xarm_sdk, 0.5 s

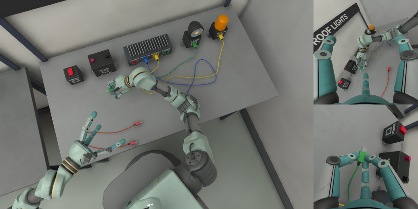R 586 -167 98, 47 50 -72, 84 -50 20, 8, tips 0 -26 146, 5 1 147, -5 2 147. L 369 -40 362, 24 -95 -20, -97 -24 -1, 142, tips 0 82 147, 71 -41 147, -71 -41 147. Base. Camera 171 -110 1129, 19 -17 -97, -63 -78 2
right.set_servo_cartesian([586.3, -167.2, 97.7, 164.4, -41.2, 69.8])
right.set_gripper_position(48)
right.move_thumb(0.0, -25.7, 145.5)
right.move_index(4.6, 1.4, 147.0)
right.move_middle(-5.3, 1.7, 147.4)
left.set_servo_cartesian([368.5, -39.9, 362.0, -178.0, -78.7, -78.2])
left.set_gripper_position(850)
left.move_thumb(0.0, 82.0, 146.6)
left.move_index(71.1, -41.0, 146.5)
left.move_middle(-71.1, -41.0, 146.5)
base.move(0.0, 0.0, 0.0)

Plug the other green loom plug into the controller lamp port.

right.set_servo_cartesian([549.3, -252.6, 139.2, 157.0, -48.9, 53.6])
right.set_gripper_position(165)
right.move_thumb(0.0, -2.9, 134.4)
right.move_index(-26.6, -15.9, 117.6)
right.move_middle(27.1, -15.7, 117.8)
left.set_servo_cartesian([369.0, -40.3, 361.7, -178.0, -78.7, -78.1])
